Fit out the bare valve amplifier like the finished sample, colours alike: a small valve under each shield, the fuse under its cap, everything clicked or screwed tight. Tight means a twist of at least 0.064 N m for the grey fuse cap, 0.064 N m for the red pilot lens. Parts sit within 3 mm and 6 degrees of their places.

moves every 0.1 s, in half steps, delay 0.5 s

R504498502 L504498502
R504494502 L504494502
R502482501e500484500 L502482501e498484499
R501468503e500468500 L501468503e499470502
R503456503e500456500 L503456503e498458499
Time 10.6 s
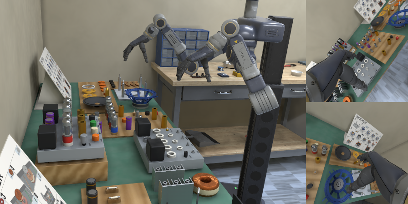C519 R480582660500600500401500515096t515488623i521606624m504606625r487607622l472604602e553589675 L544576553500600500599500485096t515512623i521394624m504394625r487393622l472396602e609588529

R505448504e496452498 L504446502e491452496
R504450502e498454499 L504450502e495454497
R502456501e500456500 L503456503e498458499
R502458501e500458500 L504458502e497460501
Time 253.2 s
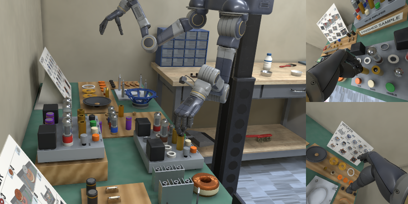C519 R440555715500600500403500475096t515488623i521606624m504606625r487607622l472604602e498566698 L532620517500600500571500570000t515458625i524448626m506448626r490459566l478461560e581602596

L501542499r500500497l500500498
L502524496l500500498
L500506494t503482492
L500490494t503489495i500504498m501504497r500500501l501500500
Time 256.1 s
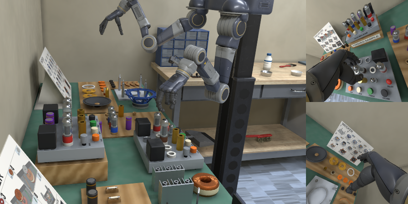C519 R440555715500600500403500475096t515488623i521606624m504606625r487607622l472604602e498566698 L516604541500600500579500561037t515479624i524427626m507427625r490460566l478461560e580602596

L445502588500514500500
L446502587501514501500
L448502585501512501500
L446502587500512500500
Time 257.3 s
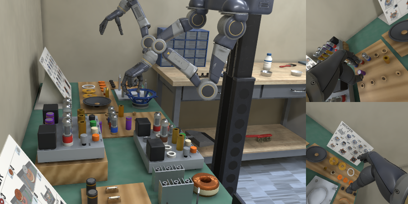C519 R440555716500600500403500475096t515488623i521606624m504606625r487607622l472604602e498566698 L478606599500600500594500535038t515480624i524427626m507427625r490460566l478461560e568600598

L483546529501506501500
L489552521
L494554514
L498550507
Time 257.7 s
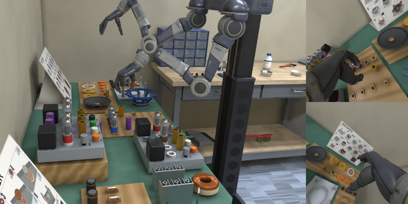C519 R440556716500600500403500475096t515488623i521606624m504606625r487607622l472604602e498566698 L469611613500600500596500528038t515480624i524427626m507427625r490460566l478461560e561598599

L501540501
L501522499
hold
hold
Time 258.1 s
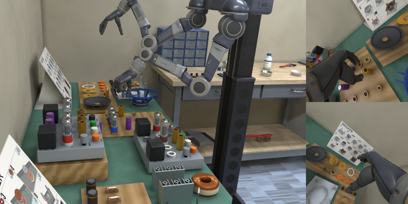C519 R440556716500600500403500475096t515488623i521606624m504606625r487607622l472604602e498566698 L466622619501600500597499525038t515480624i524427626m507427625r490460566l478461560e560598601

L504498499500502500500
hold
L501500499
hold
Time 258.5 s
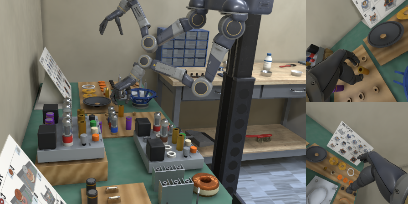C519 R440555716500600500403500475096t515488623i521606624m504606625r487607622l472604602e498566698 L465629620500600500597500525038t515480624i524427626m507427625r490460566l478461560e563598601

L501498499
hold
hold
hold
hold
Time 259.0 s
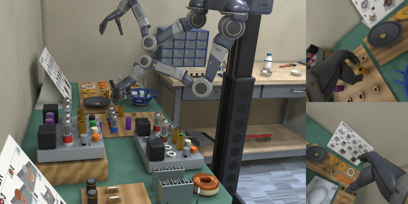C519 R440555716500600500403500475096t515488623i521606624m504606625r487607622l472604602e498566698 L465629620500600500597500524038t515480624i524427626m507427625r490460566l478461560e563599601

hold
L504498499
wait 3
L504508499
L504518499
L503528497
L501532499t500496500i500505500m500505500
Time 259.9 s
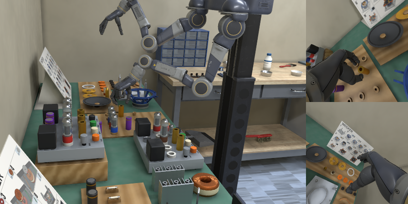C519 R440555716500600500403500475096t515488623i521606624m504606625r487607622l472604602e498566698 L465629620500600500597500524038t515480624i524427626m507427625r490460566l478461560e563599601

L501534499t500495500i500506500
L503530500t500495500i500506500m500505500
L503516500t500496500i500506500m500505500
Lt500496500i500506500m500505500
Lt500496500i500506500m500505500
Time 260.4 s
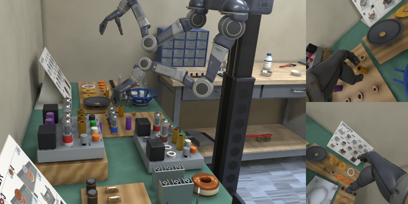C519 R440555716500600500403500475096t515488623i521606624m504606625r487607622l472604602e498566698 L466633620500600500597500524038t515480624i524427626m507427625r490460566l478461560e564599601

Lt500501500i500501500m500506500
Lt500497499i499503499m500502499
Lt501488497i499506498m500504498r500500498l501500498
L504496496t501483495i499508497m499504497r500500497
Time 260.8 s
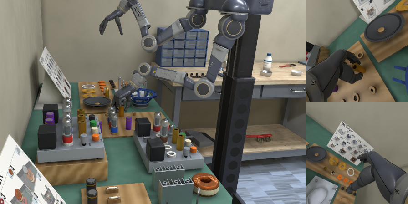C519 R440556716500600500403500475096t515488623i521606624m504606625r487607622l472604602e498566698 L466639620500600500597500524026t515474624i524434626m506433625r490460566l478461560e565599601

L512482486500498500500t501484496m499505498l501499497
L521464476m500506497r500500497
L536454456500498500500i498509498r500500497l501500497
L551452437500496500500m500507497r500500497l500500498
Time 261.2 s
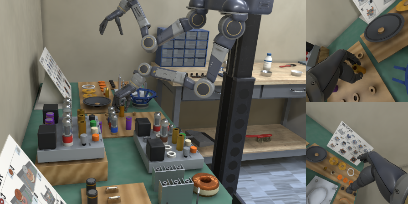C519 R440555716500600500403500475096t515488623i521606624m504606625r487607622l472604602e498566698 L466639620500600500597500524022t515475625i524437626m507437626r490460566l478461560e565599601

L559452428500494500500t502484496r500500497l500500498
L562454425500494500500t502482495i498510497m499508497r500500497l500500498
L562458425500496500500t502480494i498511496m499509497l500499498
L560458424500496500500r500499498l500499498
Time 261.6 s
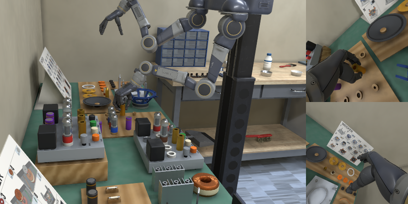C519 R440556716500600500403500475096t515488623i521606624m504606625r487607622l472604602e498566698 L468635617500600500597500525020t515472624i524438625m506437625r490460563l479460557e567600600

L560458424499494499500
L562460425499494499500
L560460426500496500500r499499499l500499499
L560458426500496500500
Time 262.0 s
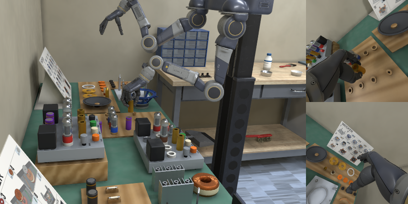C519 R440555716500600500403500475096t515488623i521606624m504606625r487607622l472604602e498566698 L480625602500600500596500529020t515472624i524438626m506437625r490460559l479460554e578602599

L562458425500494497500
L562458425500494497500r500499499
L560458424500496500500
L559462425500496500500
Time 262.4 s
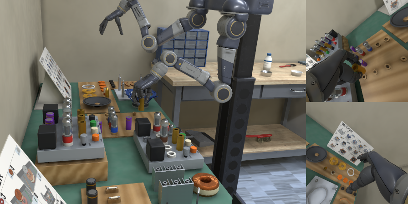C519 R440555716500600500403500475096t515488623i521606624m504606625r487607622l472604602e498566698 L493616585500600500595500533019t515472624i524438626m506437625r491459558l479459552e585603601

L557472432500494500500
L551484437
L545502446499496499500
L538518455
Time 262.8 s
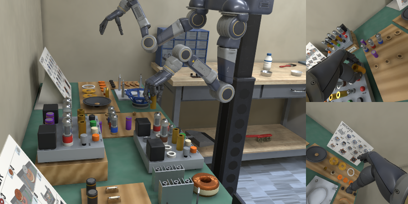C519 R440555715500600500403500475096t515488623i521606624m504606625r487607622l472604602e498566698 L506606569500600500593500536019t515472624i524438626m506437625r490458557l478458551e586603601

L527536467500498500500
L519548480500498500500
L512548489
L507540496
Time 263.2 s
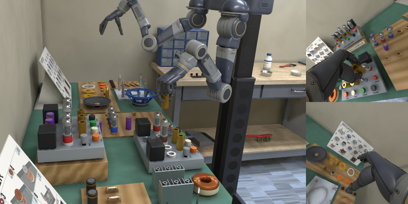C519 R440555715500600500403500475096t515488623i521606624m504606625r487607622l472604602e498566698 L518600553500600500592500539019t515472624i524438626m506437625r490458556l478458551e583603599

L504524499
hold
hold
hold
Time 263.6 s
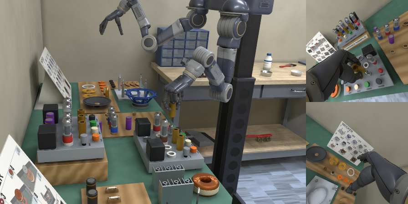C519 R440555715500600500403500475096t515488623i521606624m504606625r487607622l472604602e498566698 L524608546500600500591500541019t515472624i524438626m506437625r490458556l478458551e586603602

hold
hold
hold
hold
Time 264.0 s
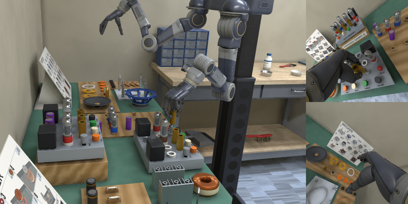C519 R440555715500600500403500475096t515488623i521606624m504606625r487607622l472604602e498566698 L525613545500600500591500541019t515472624i524438626m506437625r490458556l478458551e589603605

L499502501503500503500t501479494i498512496r500499499
L496506501505500506500t501479493
L500514500t502479493
L503522500501500501500
L503530500
L501536501
L501538501
L501540501
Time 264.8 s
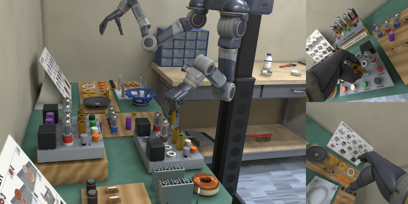C519 R440555715500600500403500475096t515488623i521606624m504606625r487607622l472604602e498566698 L524614545498600502591501541019t514472624i523438626m506437625r490457556l478458551e589603605

L503534500
L503524500t502484495i499509497m500507497
L501512499500502500500t501495499i500503499m500502499
Lt500501500i500499500m500499500
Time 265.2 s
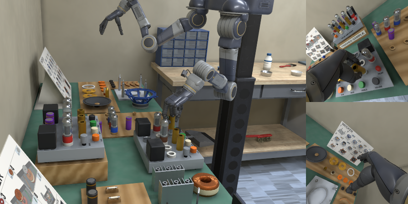C519 R440555715500600500403500475096t515488623i521606624m504606625r487607622l472604602e498566698 L524620545498600503591501541019t514472624i523438626m506437625r490457556l478458551e592603607

Lt500502500i500498500m500498500
L501494501500498500500t500503500i499497500m500497500
L501476501t500504500i499496500m500496500
L503456500t500505500i500492500m500493500r500502504l501502502
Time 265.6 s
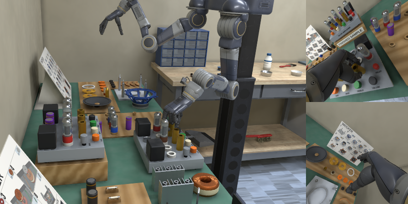C519 R440555715500600500403500475096t515488623i521606624m504606625r487607622l472604602e498566698 L524628545498600503591501541019t514472624i523438626m506437625r490457556l478458551e595602610

L504458499497500497500t501503500l501503503
L503470500496500496500t501501500r500502507l500502505
L501484501497500497500m501499500
Lr500500504l500500502
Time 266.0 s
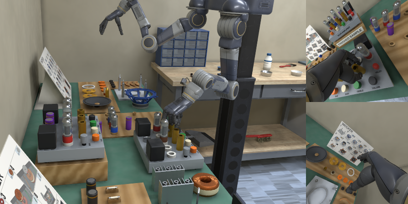C519 R440555715500600500403500475096t515488623i521606624m504606625r487607622l472604602e498566698 L524628545498600503591501541024t514475624i524436626m506435625r490457556l478458551e595602609

L503498500r500500502l501500502
Lt500496500i500505500m500504500r500500503l501500503
Lt500495500i500506500m500505500
Li500506500m500505500l500500502
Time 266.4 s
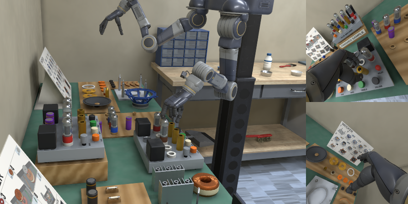C519 R440555715500600500403500475096t515488623i521606624m504606625r487607622l472604602e498566698 L524620545500600501591500541035t515479624i524428626m506428625r490459560l479461554e592603607

Lt500496500i500507500m500505500
Lt500497500i500506500m500505500
Lt500497500i500507499m500505500
Lt500496500i500507499m500505500
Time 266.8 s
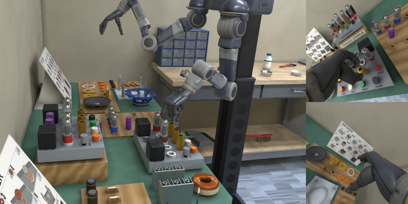C519 R440555715500600500403500475096t515488623i521606624m504606625r487607622l472604602e498566698 L524619545500600500591500541031t515477624i524430626m506430625r490460565l479461558e592603607

Lt500496500i500506500m500505500
Lt500496500i500504500m500505500
Lt500496500i500505500m500506500
Lt500496500i500505500m500506500
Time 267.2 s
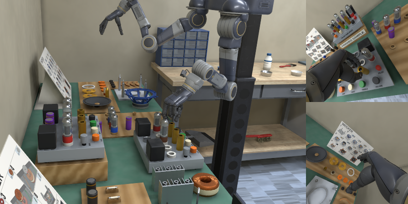C519 R440555715500600500403500475096t515488623i521606624m504606625r487607622l472604602e498566698 L524619545500600500591500541020t515472624i524438626m506436625r490460566l479461560e592603607

Lt500496500m500506500
Lt500496500
Lt500496500
L503502500t500496500
